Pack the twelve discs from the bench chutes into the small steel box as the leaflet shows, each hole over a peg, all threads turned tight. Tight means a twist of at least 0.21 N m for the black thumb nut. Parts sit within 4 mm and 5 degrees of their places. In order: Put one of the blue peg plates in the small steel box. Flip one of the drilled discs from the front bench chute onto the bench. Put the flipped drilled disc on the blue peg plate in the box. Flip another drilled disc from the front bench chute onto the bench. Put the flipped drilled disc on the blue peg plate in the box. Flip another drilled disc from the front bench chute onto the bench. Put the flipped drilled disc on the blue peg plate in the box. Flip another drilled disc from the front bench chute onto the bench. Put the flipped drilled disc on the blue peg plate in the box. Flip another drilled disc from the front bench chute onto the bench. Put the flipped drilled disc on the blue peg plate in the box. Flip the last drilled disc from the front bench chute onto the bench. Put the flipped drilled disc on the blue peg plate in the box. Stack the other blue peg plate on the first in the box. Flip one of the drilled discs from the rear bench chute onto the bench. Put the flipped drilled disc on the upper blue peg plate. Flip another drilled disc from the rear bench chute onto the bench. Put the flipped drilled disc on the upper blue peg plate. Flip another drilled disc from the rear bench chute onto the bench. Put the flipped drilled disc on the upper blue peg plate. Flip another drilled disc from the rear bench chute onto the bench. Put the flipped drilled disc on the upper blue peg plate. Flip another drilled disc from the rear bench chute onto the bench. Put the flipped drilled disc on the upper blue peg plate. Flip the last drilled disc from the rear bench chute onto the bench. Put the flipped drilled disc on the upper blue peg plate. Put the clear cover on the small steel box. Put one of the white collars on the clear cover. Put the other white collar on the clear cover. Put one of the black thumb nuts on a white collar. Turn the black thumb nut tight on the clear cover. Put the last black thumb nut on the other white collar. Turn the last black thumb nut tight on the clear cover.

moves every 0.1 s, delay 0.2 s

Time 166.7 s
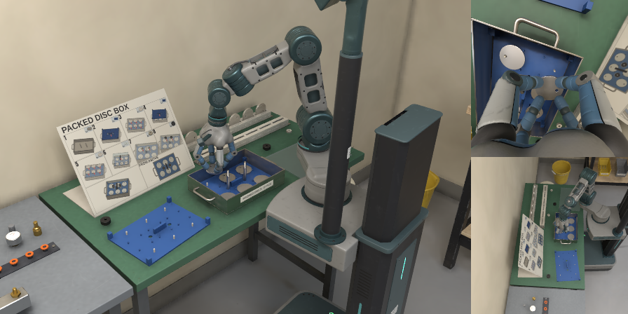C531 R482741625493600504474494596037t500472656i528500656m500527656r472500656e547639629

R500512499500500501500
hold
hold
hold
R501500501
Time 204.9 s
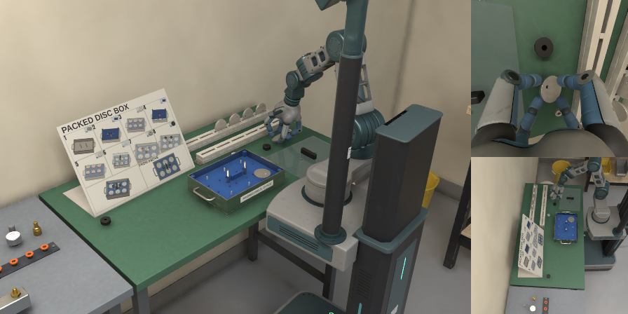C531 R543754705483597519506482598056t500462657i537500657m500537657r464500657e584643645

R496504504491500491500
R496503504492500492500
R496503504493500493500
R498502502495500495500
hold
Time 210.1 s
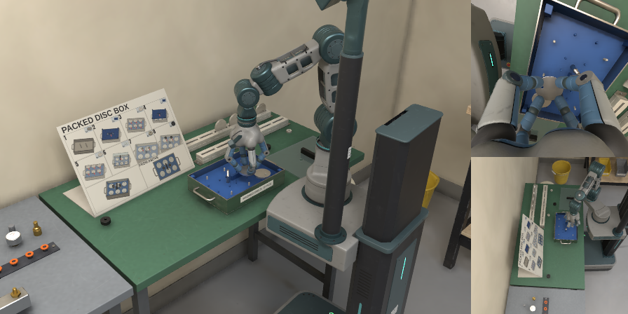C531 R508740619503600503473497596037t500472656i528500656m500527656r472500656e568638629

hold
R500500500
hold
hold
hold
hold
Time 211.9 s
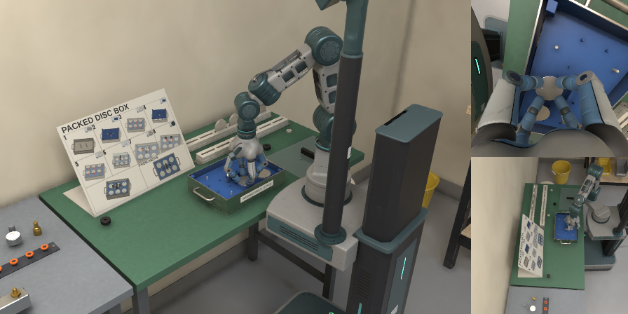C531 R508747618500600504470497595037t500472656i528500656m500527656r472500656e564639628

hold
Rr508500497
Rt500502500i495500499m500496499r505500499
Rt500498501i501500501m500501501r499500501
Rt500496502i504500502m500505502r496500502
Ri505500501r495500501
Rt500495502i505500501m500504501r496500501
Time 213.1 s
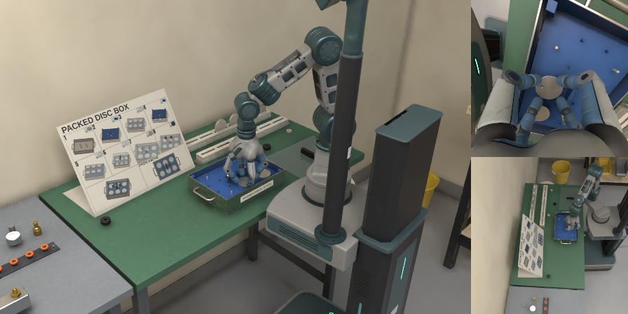C531 R508746618500600503470497595047t500466658i533500657m500532658r468500658e565638628

R490481542500505499500
R488493550500505499500i498500500
R487500554500505500500
R488500555500506500500
R488500555500506500500
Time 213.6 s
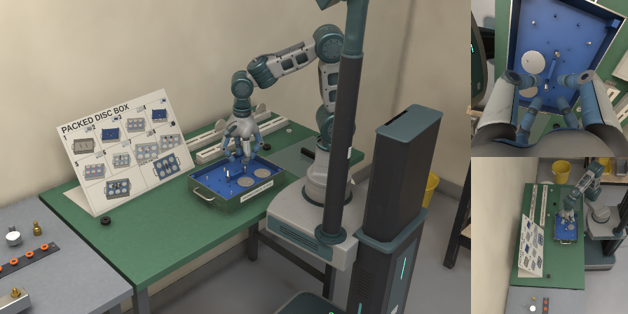C531 R503735638501600503476498597046t500467657i533500658m500532658r468500658e567638632

R487501555500505501500
R488501555500506501500
R488500555500506501500
R487501554500505500500e480514523
R487501554501505500500
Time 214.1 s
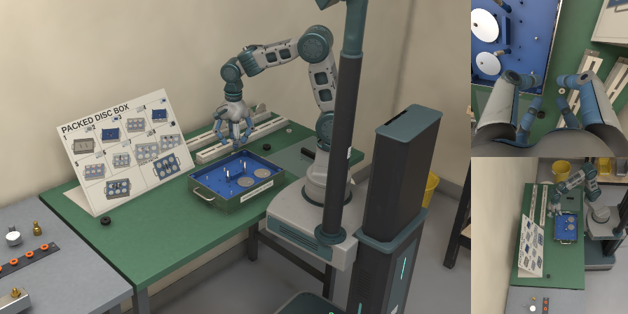C531 R498735664501600501485499599046t500467657i532500658m500532658r468500658e559641639

R488501555501506500500
R487500554500506501500
R487501554500505501500
R488501554500505501500
R488501552501505500500
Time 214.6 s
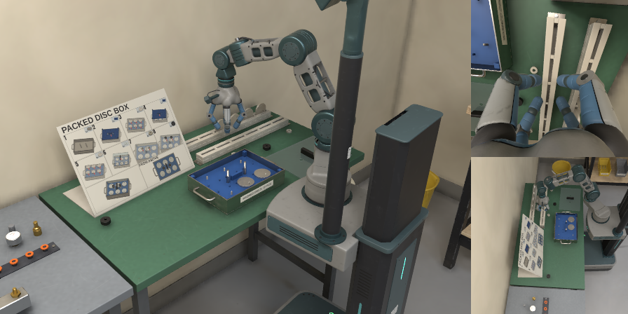C531 R491735692501600500495500600046t500467657i532500658m500532658r468500658e547649653

R489503546501505500500
R492508531
R495512516501502501500
R498508505
hold
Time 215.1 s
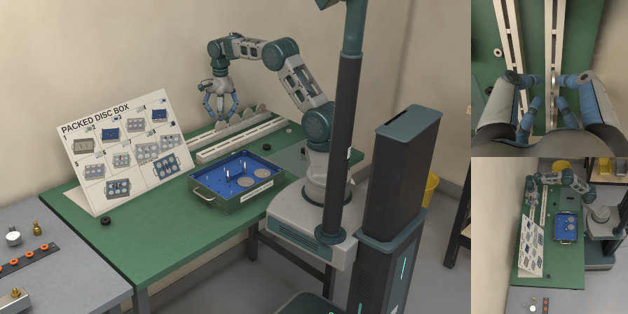C531 R486737717501600499503501600046t500467657i532500658m500532658r468500658e536659667

hold
hold
R499500500
hold
hold
R500501499t500501500i498500500m500498500r502500500
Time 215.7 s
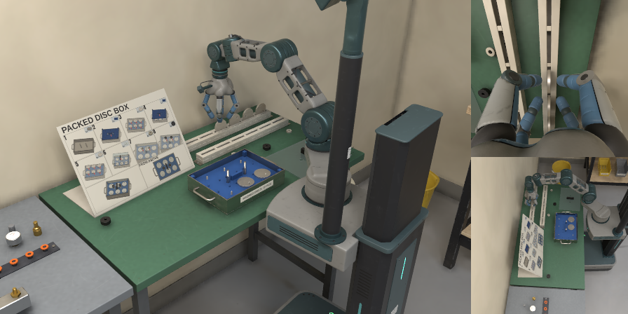C531 R485739718500600500504500600046t500467657i532500658m500532658r468500658e535660668

R500507499t500505500i494500500m500494500r505500500
R500513499r505500500
R500516499t500505500i494500500m500494500r505500500
R500515499t500505500i496500500m500495500r505500500e500507503
R500509499t500503499i495500498m500495498r505500498
Rt500502500i499500500m500498500r503500500
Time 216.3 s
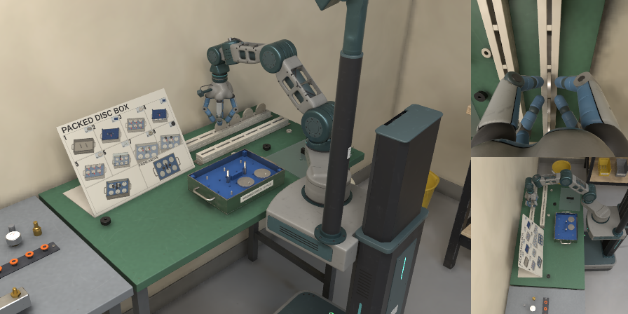C531 R485744718500600500504500600035t500472657i526500658m500527658r472500658e535661669

Rt500503499i495500498m500495498r504500498
Rt500499500i501500500m500501500r499500500
Rt500504501i496500501m500496501r504500501
Rt500503501i497500501r502500501
Rt500504500r503500500
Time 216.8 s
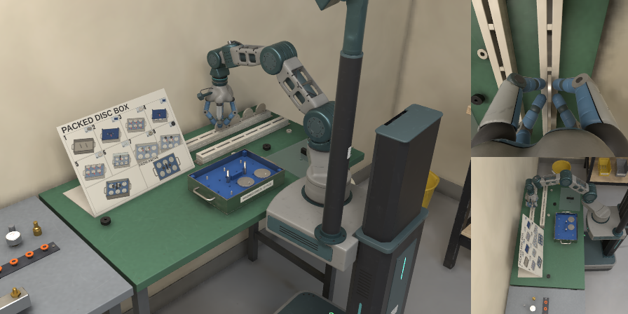C531 R485746718500600500504500600027t500476657i522500657m500522657r477500656e535663669

Rt500506500i495500500m500495500r505500500
Ri495500500m500494500
Rt500505500i495500500m500494500r504500500
Rt500501500i499500500m500499500
Rt500505497i493500496m500493496r507500497
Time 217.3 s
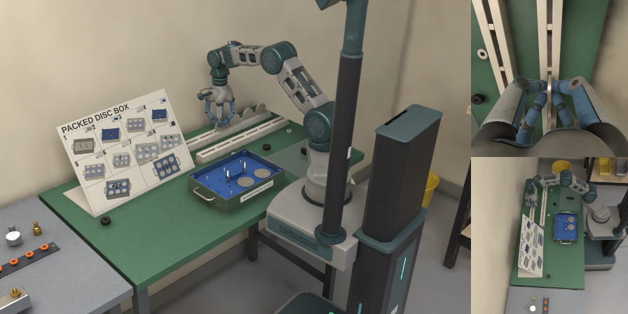C531 R485746718500600500504500600014t500483658i516500658m500516658r482500658e535663669

Rt500510495i486500492m500486492r514500493
Rt500513493i481500489m500481489r518500490
R500498500
R501490500t500511494i483500491
R505483499501500501500
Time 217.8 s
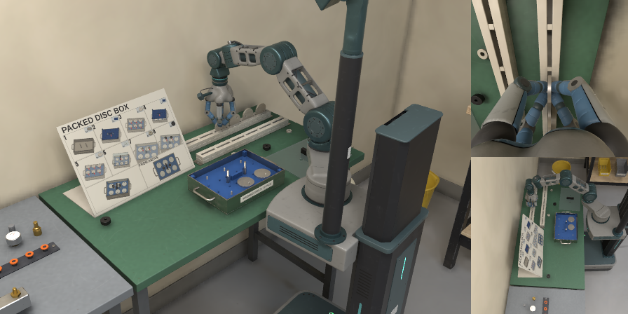C531 R485746718500600500504500600009t500486657i514500657m500514657r485500657e535663669

R521484495504500503500
R539490490507500506500
R551495487508500508500
R553498485509500509500
R553500485509500509500
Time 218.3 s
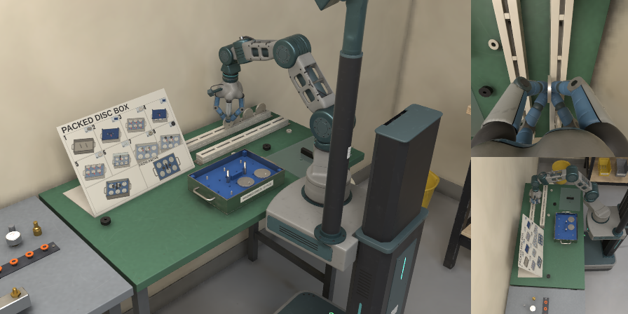C531 R496740715494600507504493600009t500486657i514500657m500514657r485500657e545655663

R554499485509500509500
R554499485509500509500
R553500485509500508500
R552502486508500508500
R549504487508500508500
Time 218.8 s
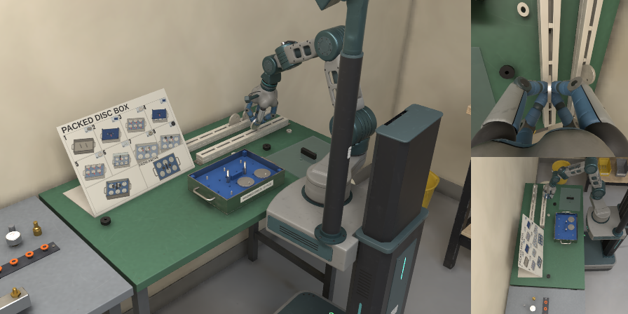C531 R524740708478594525507476597009t500486657i514500657m500514657r485500657e575643646

R538508490506500506500
R526513493504500504500
R515517496502500502500
R510518498501500501500e503505504
R505517499501500501500
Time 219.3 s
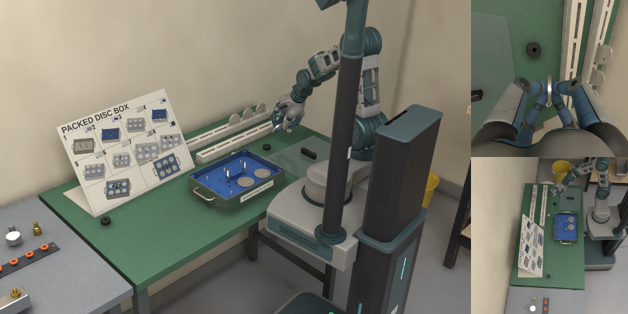C531 R544744703467588536510466593009t500486657i514500657m500514657r485500657e592639633

R503515499
R501509499
R500503500
hold
hold
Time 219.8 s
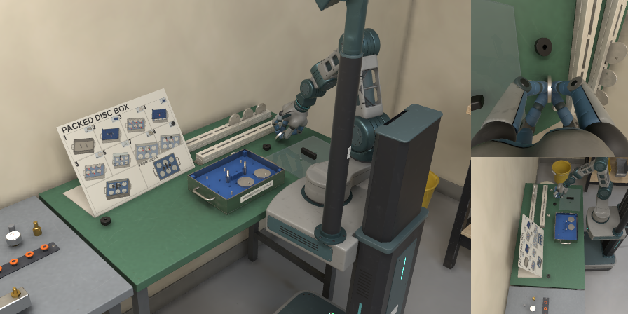C531 R546751703466587536511465593009t500486657i514500657m500514657r485500657e592641636

R498501502497500497500t500508496i487500493m500487493r512500494
R497503503493500494500t500503499i496500498m500495498r504500498
R496503505491500492500t500499500i501500500m500501500r499500500
R496504504491500491500t500497500i503500500m500503500r497500500
R496506505491500491500t500495500i505500500m500505500r495500500
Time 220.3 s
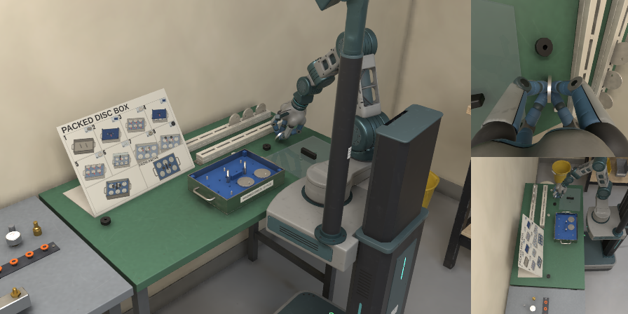C531 R545751703471591531509470595010t500485657i515500657m500514657r485500657e591642638

R495506505491500491500t500483500i518500500m500519500r482500500
R495504504491500492500t500475499i529500499m500530499r471500499
R496503504491500492500i522500499m500523499r478500499
R496503504491500491500t500491500i510500500m500510500r491500500
R495504505491500491500r500500501
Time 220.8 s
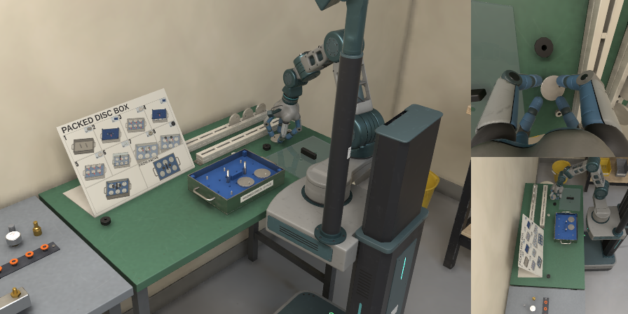C531 R543754705486598515505485599054t500463657i536500657m500537657r463500657e583644647

R495504504491500492500t500501501i499500501m500498501
R497504503492500493500
Rm500499500r501500500
R499501501499500498500
hold
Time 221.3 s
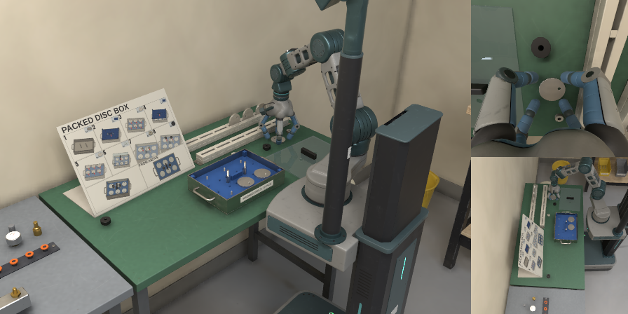C531 R542756707499600500504500600063t500459658i541500657m500541658r459500658e574648656

hold
hold
hold
R501501504500504500500t500505500i495500500m500495500r505500500
R502503507500507501500
R501505506500506501500t500501500i499500500m500498500r501500500
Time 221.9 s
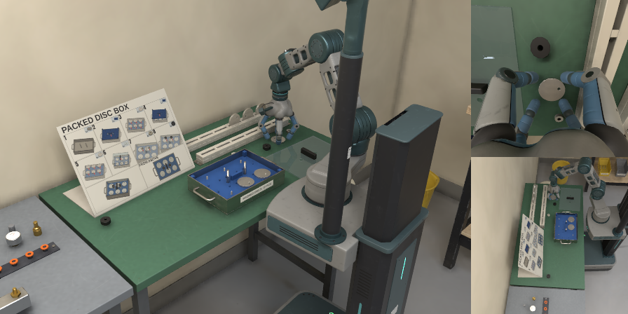C531 R542756707500600500504500600062t500459658i541500658m500540658r459500658e573649657

R501505503t500504499i493500498m500493498r507500498
Rt500501500i499500500m500499500r501500500
R500501500t500505499i493500498m500493498r507500498
Rt500500501i501500501m500502501r499500501
hold
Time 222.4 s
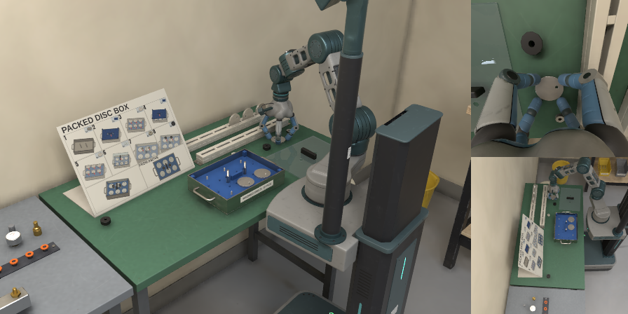C531 R542758709500600500511501599050t500465657i534500657m500534657r466500657e572650659

Rt500499500i497500501m500502501
Rt500503499i497500499m500496499r503500499
Rt500506498i493500498m500491498r508500498
hold
Rt500505499i494500498m500493498r507500498
Rt500504499i494500498m500494498r506500498
Rt500504499i494500498m500494498r506500498
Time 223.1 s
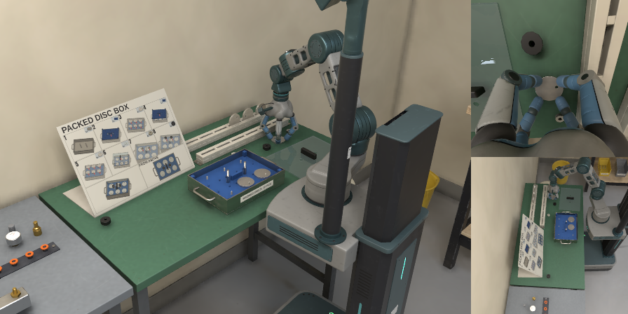C531 R542757709499600500511500599039t500470656i529500656m500528656r471500656e572650659

Rt500505499i493500498m500493498r507500498
R500500500i492500497m500492497r508500497
hold
R500498500t500505498
R500490500
R499480499
R497469495501501500500
R493463488
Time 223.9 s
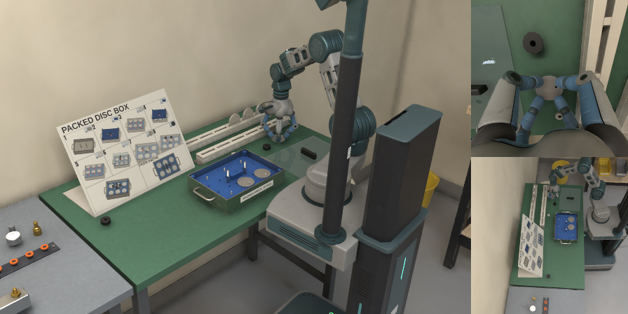C531 R542755709499600500511500599037t500471656i528500656m500527656r472500656e573649658

R485469475500503500500
R478481464499504499500
R474492457499505499500
R473498455499505500500e500495481
R474500454500505500500
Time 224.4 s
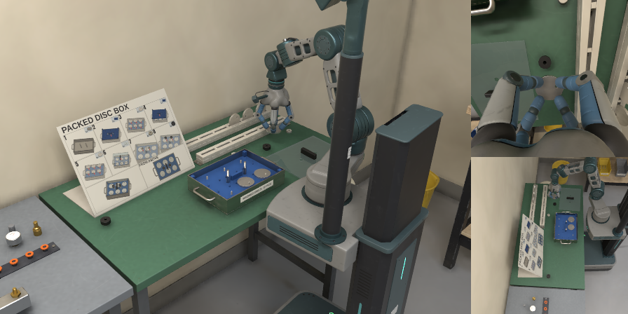C531 R535741697500600500516500599037t500472656i528500656m500527656r472500656e575642648

R475500454500505500500
R473500455499505500500
R473500455499505500500
R473500455499505500500
R473500455499505500500
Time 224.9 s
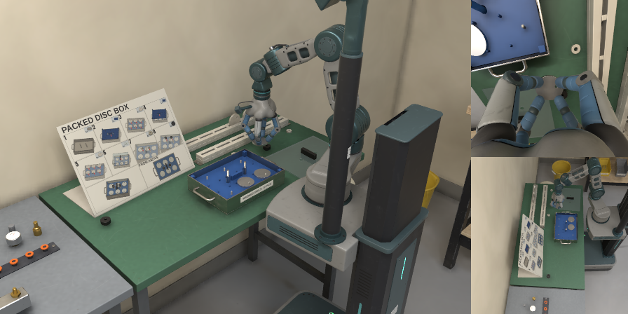C531 R521741673500600500526499597037t500472656i528500656m500527656r472500656e574640638

R475499457499505501500
R478500461500504501500
R484504473500503500500
R491509485
R497507494
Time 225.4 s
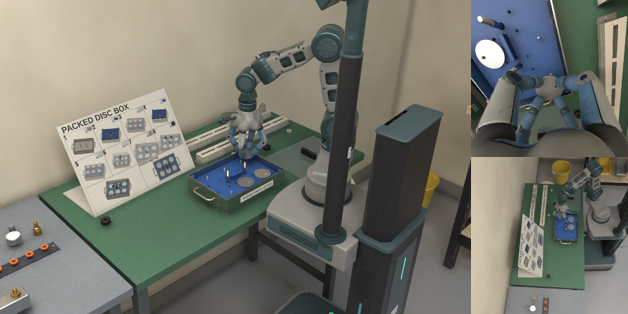C531 R508741651500600501534499594037t500472656i528500656m500527656r472500656e569639634

hold
hold
hold
hold
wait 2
R500500500499503500500
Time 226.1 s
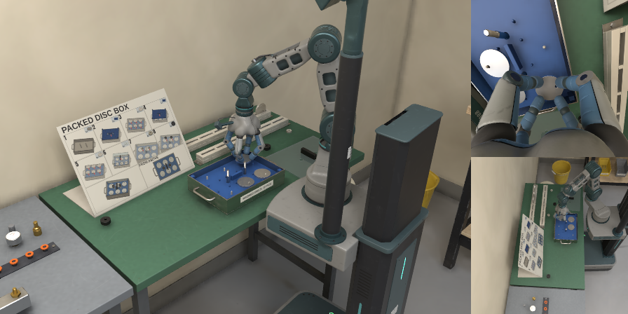C531 R507743648500600500534500594037t500472656i528500656m500527656r472500656e566639634

R501501501499507501500
R501503501500507501500
R501505500
R500506500
R500506500
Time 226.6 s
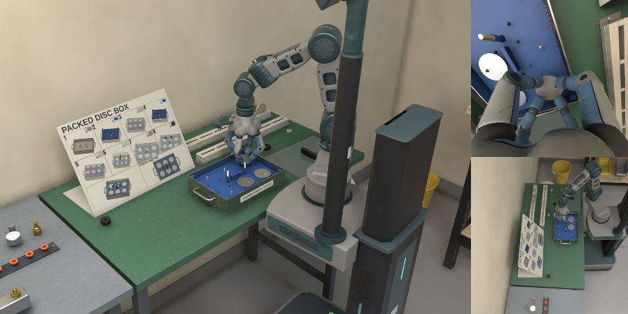C531 R507744648499600500542501591037t500472656i528500656m500527656r472500656e566639634

R500505500
R500505500
R500506500
R500506500
hold
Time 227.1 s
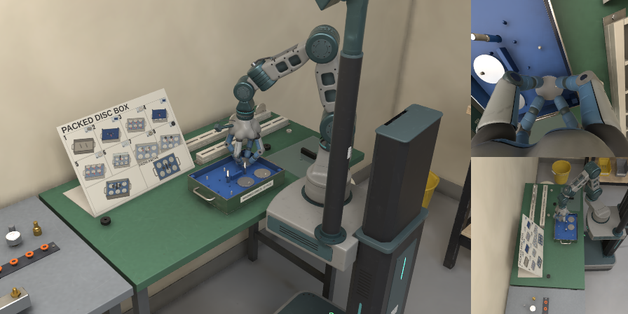C531 R507747648499600500541501591037t500472656i528500656m500527656r472500656e565639635

R500501500
hold
hold
R500500500
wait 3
Rm500493497r507500497
Rt500502500i496500499m500497499r504500499
Rt500498501i502500501m500502501r498500501
Rt500496501i505500501m500506501r495500501
Rt500495501i505500502m500506502r494500502
Rt500495501i504500501m500506501
R500497500m500502501
R500489501t500499500r499500500
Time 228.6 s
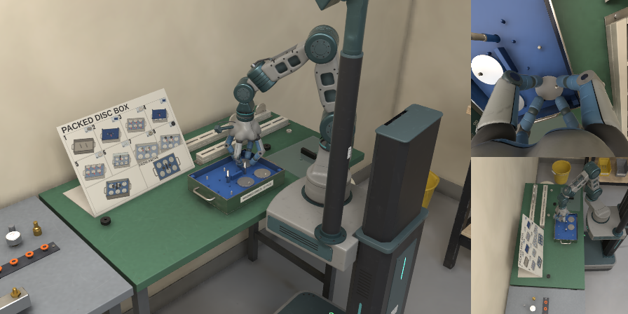C531 R507748648499600500541501591044t500469657i531500657m500531657r469500657e564640635

R499480506t500501500
R498476520500498499500
R497478535499495499500
R495488548499493500500
R495497554500493500500
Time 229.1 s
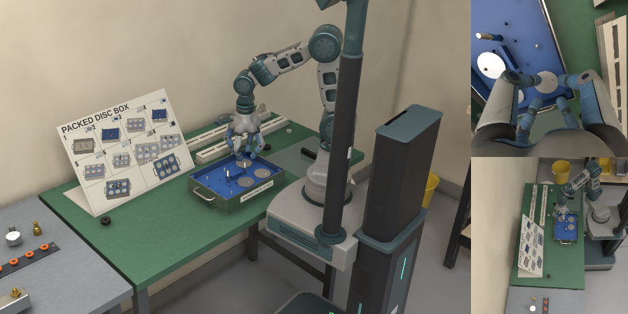C531 R507741652499600500540500591047t500467658i533500657m500533658r467500658e567639635

R495501556501493500500
R495501556501493500500
R495501556501493500500
R494501556501492500500
R494501556501492500500
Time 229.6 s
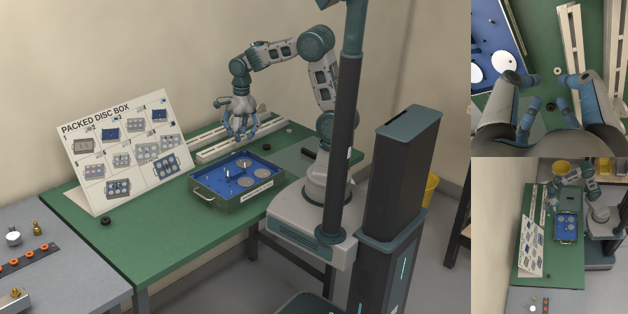C531 R504738679500600499528502596047t500467658i533500657m500533658r467500657e560642645

R494500556501493500500
R494500556501493500500
R494501555501493500500e483524532
R494501553501493500500e484527531
R496502548501494501500
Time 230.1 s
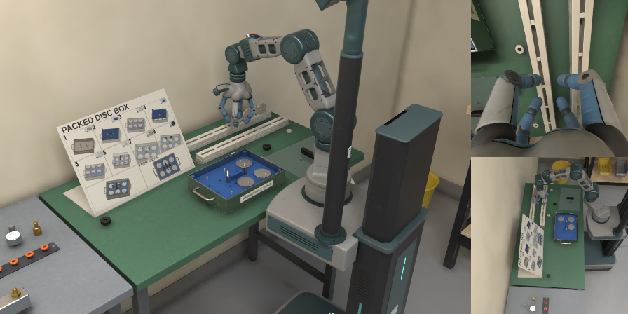C531 R502738709500600498515502599047t500467658i533500657m500533658r467500657e549651661

R496503535501495501500
R497504521502497500500
R498502509
hold
hold
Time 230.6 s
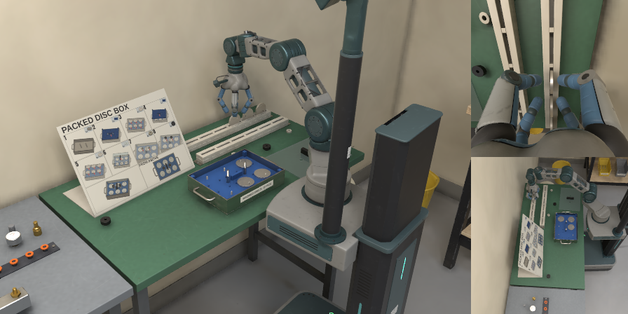C531 R500739730500600499505501600047t500467658i533500657m500533658r467500657e542662674

hold
hold
R500507499t500505500i495500500m500494500r505500500
R500514499
R500516499t500505500i495500500m500494500r505500500
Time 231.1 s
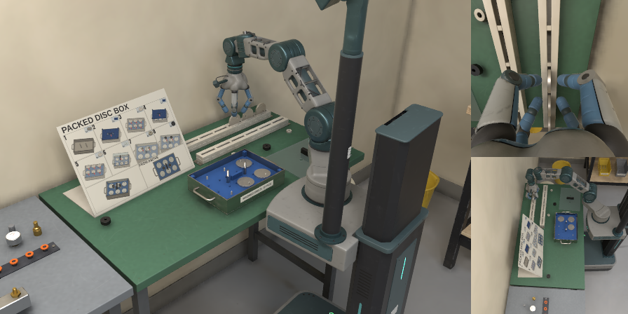C531 R499739731500600500505500600047t500467658i533500657m500533658r467500657e542663674

R500514500t500505500i495500500m500494500r505500500
R500509500t500504500i495500500r505500500
R500503500t500502499i497500499m500496498r503500499
Rt500505498i492500497m500492497r508500497
Rt500502499i498500499m500497499r502500499
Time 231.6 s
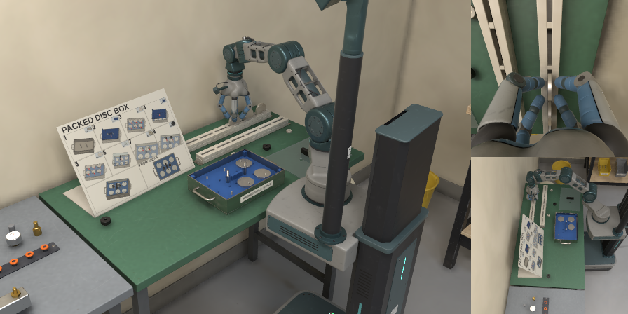C531 R500746731500600500505500600031t500475658i526500657m500525658r474500657e542664675

Rt500503501i498500501m500498501r503500501
Ri499500502m500499502
Rt500503501i498500501m500497501r502500501
Rt500505500i496500500m500496500r504500500
Rt500505500i495500500m500495500r505500500
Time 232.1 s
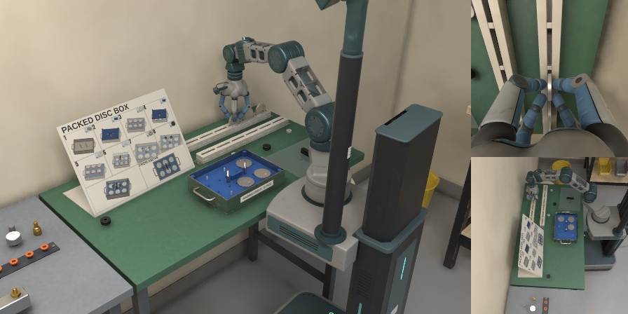C531 R500746731500600500505500600020t500480658i521500657m500519658r479500657e542664675

Rt500505500i495500500m500495500r505500500
Rt500505500i495500500m500495500r505500500
Rt500502498i497500498m500496498r503500498
Rt500506496i490500495m500489494r510500495
Rt500510494i484500491m500483490r516500491
R500499500t500511494i483500491m500482489r517500490
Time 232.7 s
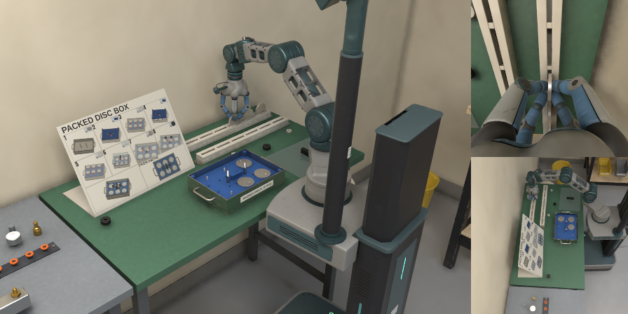C531 R500746731500600500505500600011t500485658i517500658m500515658r483500658e542664675

R501490499i485500491m500483490
R505482497501500501500r516500491
R520484488505500505500
R537491478508500508500
R548495471510500510500
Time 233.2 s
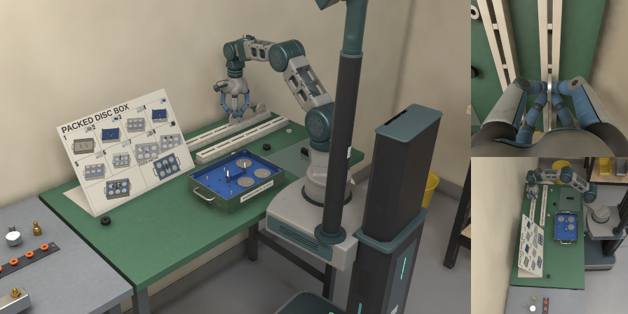C531 R501741730499600501504499600008t500486656i514500656m500513657r485500656e547659671

R548498469511500510500
R548500468511500510500
R549500468511500511500
R549501469510500511500e555486455
R546503471509500510500
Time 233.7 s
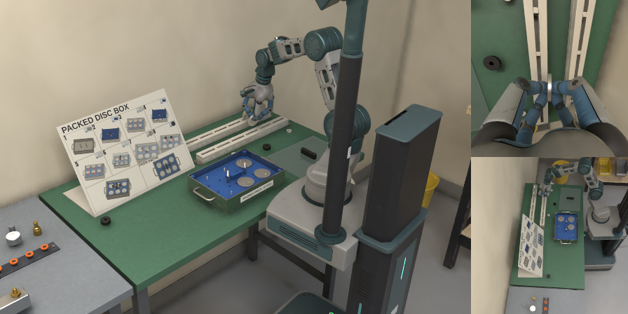C531 R522740717483597519506481598008t500486656i514500656m500513657r485500656e571645652

R537508477508500508500
R526513483506499505500
R516518490503500503500
R510518494501500502500
R505518497
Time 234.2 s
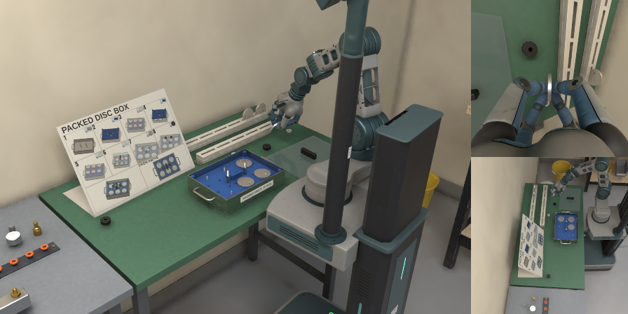C531 R543743704468588535510466594008t500486656i514500656m500513657r485500656e592640634

R502516499
R501510500500500500500
hold
hold
hold
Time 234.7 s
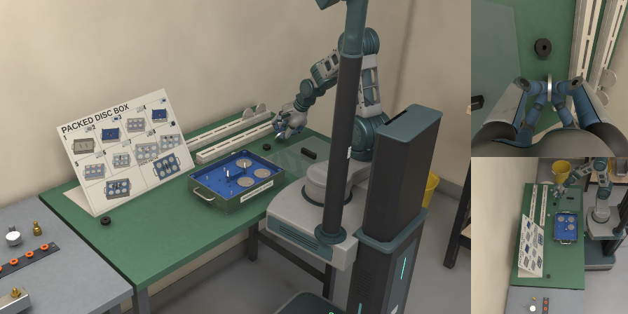C531 R545751703466587536511465593008t500486656i514500656m500513657r485500656e592641637

R498501501497500497500t500507497i489500495m500487493r512500494
R496503503493500494500t500503499i496500498m500496498r504500498
R496504505491500492500t500499500i501500500m500501500r499500500
R496505504491500491500t500497500i503500500m500503500r497500500
R496505504491500491500t500495500i505500500m500505500r495500500
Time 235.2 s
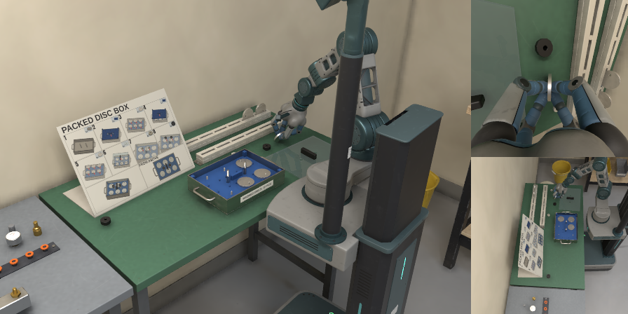C531 R545751703471591531509470595010t500485657i515500656m500514657r484500657e589641640

R496505505491500491500t500482500i519500501m500519500r483500500
R496504505491500492500t500474499i529500500m500530499r472500499
R496504504491500492500t500480500i521500501m500523500r478500500
R496503504491500491500t500492500i509500500m500510500r490500500
R496504504491500491500r500500501
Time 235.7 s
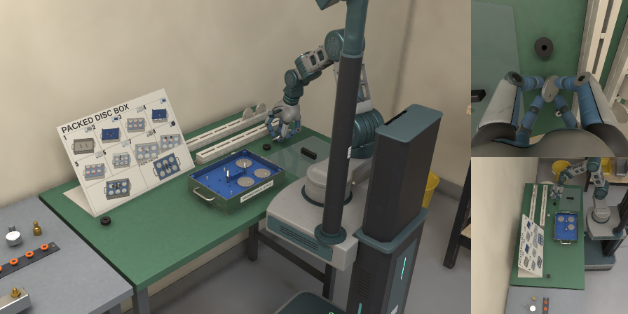C531 R543754705484597517505484599045t500467657i532500657m500531657r468500657e583644647

R496504504491500492500i499500500r502500500
R497504504493500493500m500499500
R498502503496500496500r501500500
hold
hold
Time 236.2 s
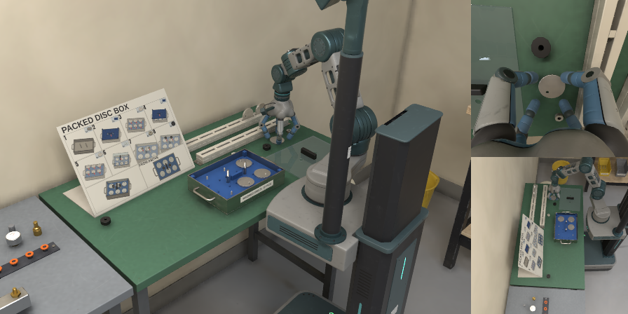C531 R542756707499600500504500600063t500459657i541500657m500541657r459500657e573648657

hold
hold
R499500500500494499500t500504500i495500500m500496500r505500500
R499501500500486499500
R499502501500477500500t500504500m500496500
